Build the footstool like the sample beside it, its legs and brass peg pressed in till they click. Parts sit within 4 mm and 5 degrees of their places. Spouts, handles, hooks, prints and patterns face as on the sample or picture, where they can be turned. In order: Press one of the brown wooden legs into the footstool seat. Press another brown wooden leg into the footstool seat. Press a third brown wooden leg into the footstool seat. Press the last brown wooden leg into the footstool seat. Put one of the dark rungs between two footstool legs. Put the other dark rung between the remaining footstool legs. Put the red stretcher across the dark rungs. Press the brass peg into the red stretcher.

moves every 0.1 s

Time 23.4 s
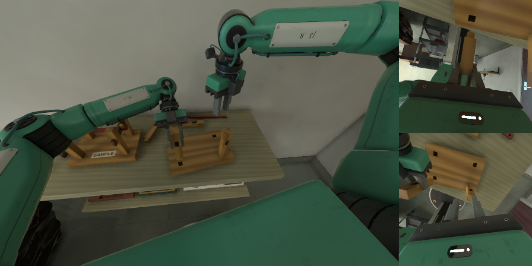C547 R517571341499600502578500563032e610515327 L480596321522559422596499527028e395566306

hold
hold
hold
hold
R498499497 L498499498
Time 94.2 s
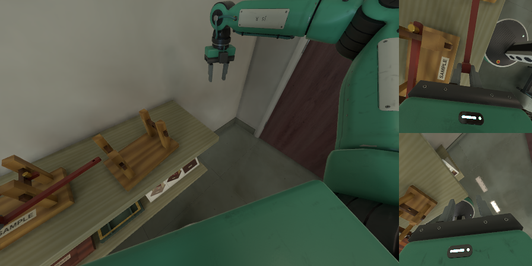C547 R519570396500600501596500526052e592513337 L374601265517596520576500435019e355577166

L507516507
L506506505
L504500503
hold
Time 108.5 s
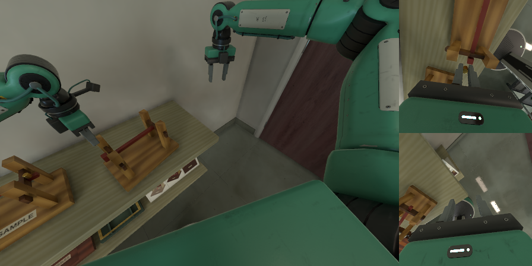C547 R519571396500600501596500526052e592513337 L415586321499600499580500440013e349553260

L543502544501501500500e532493553
L543503545501501500500e535493550
L542506544501502500500e538495547
L541510543
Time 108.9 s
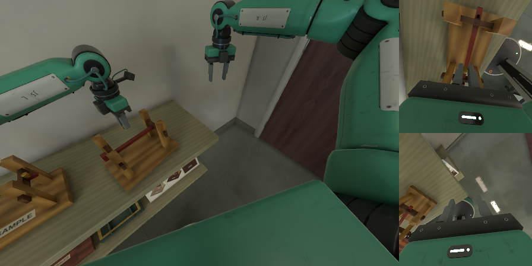C547 R519570396500600501596500526052e592513336 L433587341499600499579500439013e364548282

L539513542501501499500
L536516540501501499500
L529518532
L521517523501501500500
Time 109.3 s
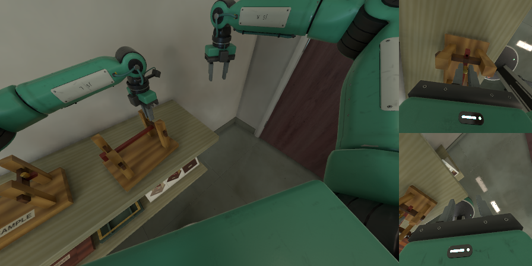C547 R519569396500600501596500526052e592513336 L449593357499600499578500437013e380550296

L511514512
L503509504
L499505500
hold
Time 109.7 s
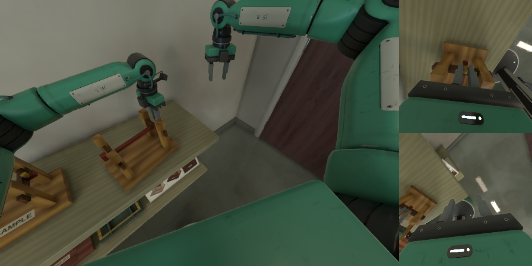C547 R519569396500600501596500526052e592513336 L452597361499600500578501437013e383552299

hold
hold
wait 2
L498499498
hold
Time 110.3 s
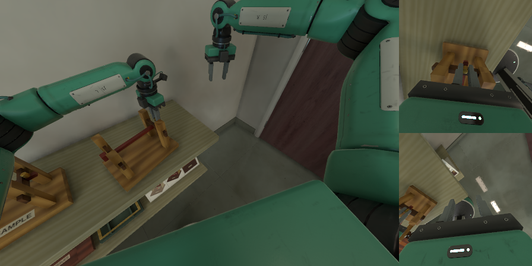C547 R519569396500600501596500526052e592513336 L452598361499600500578501437013e383553299

L498499498
hold
hold
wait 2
L500499498
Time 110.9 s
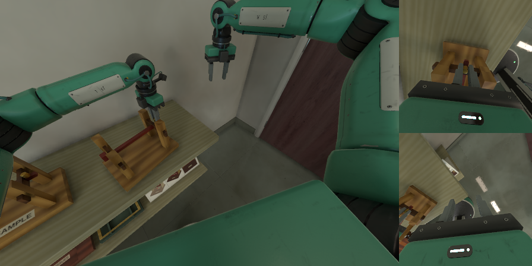C547 R519569396500600501596500526052e592513336 L451598361499600500578500437013e383553299

L499499497
hold
L499500498
L499501498
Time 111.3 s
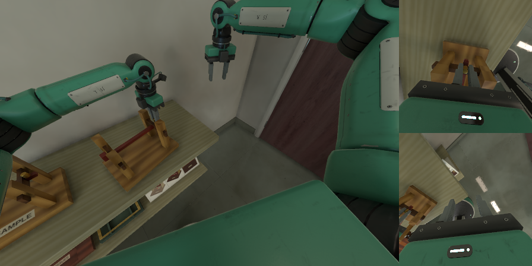C547 R519569396500600501596500526052e592513336 L451598360499600500578500437013e382553299

L499502498
hold
L500501499
L500501499
L500501499
hold
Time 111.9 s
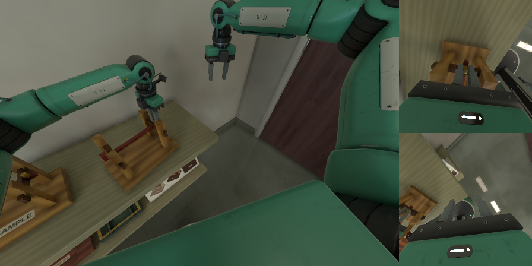C547 R519569396500600501596500526052e592513336 L451599360499600500578501437013e382553299

hold
L500502499499500500500
L500504499
L499509499499500500500
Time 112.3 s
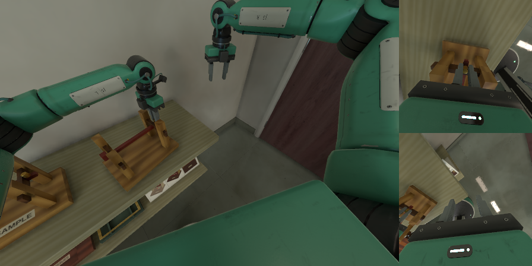C547 R519569396500600501596500526052e592513336 L451599360499600499578500437013e383553299

L499513499
L498517499
L498518499
L498520500
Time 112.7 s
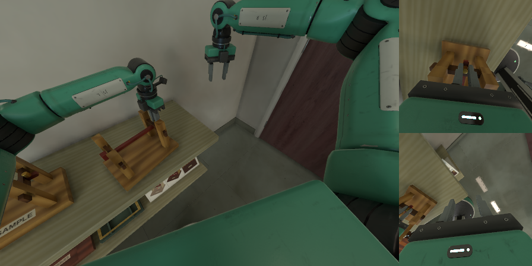C547 R519569396500600501596500526052e591513337 L451601361499600499578500437013e382554300

L498522500499500500500
hold
hold
L498517499
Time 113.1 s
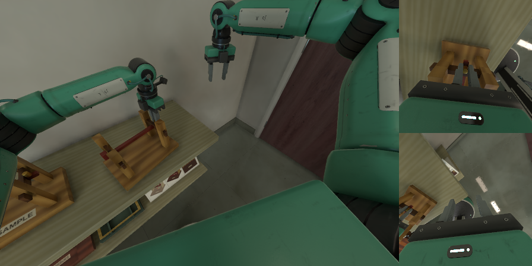C547 R519569397500600501596500526052e591513338 L451601361498600498578500437013e383555301

L499511499
L499505499
L500500499
L500497499
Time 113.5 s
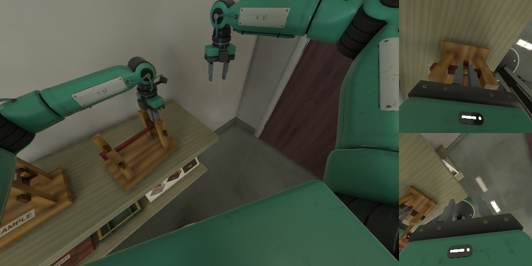C547 R519569396500600501596500526052e592513336 L451600360499600497578499437013e383554299

L500496499
L500496498
L500498498
L500500498
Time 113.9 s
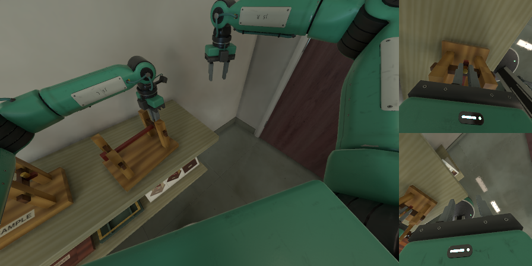C547 R519569396500600501596500526052e592513336 L451600360499600498578500437013e383554299

L499502499
hold
hold
hold
L500499499500500500519
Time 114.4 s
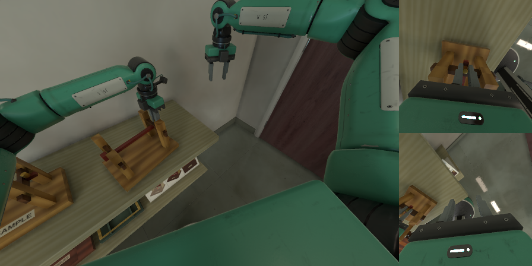C547 R519569396500600501596500526052e592513336 L451600360499600498578500437013e383554299

hold
hold
hold
L500497498
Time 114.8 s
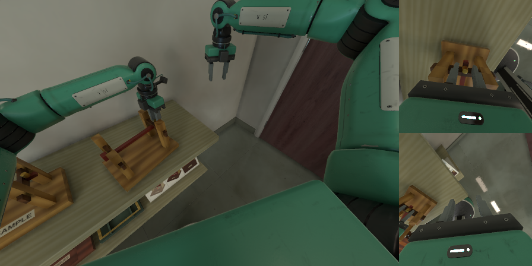C547 R519569396500600501596500526052e592513336 L451600360499600497578499437032e383554299

L500491498
L500480498
L501467498
L503459496
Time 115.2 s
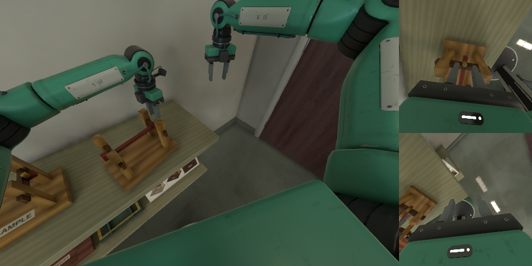C547 R519569396500600501596500526052e592513336 L452590360499600497578500437032e384550299

L505457492e504469499
L506466490e503467497
L506478491
L504489493
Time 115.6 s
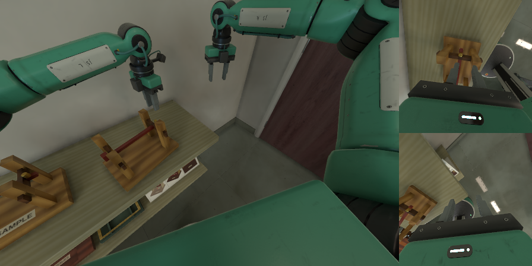C547 R519570396500600501596500526052e592513336 L454578356499600498578500437032e385539299

hold
hold
hold
hold
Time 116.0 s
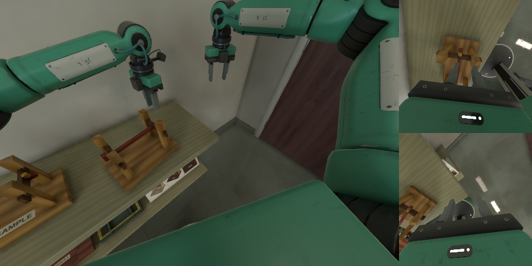C547 R519570396500600501596500526052e592513336 L455578356499600497578499437032e385538298

hold
hold
hold
hold
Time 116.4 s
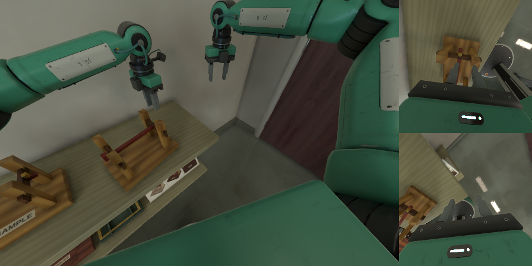C547 R519570396500600501596500526052e592513336 L455578356499600497578499437032e385538298

done
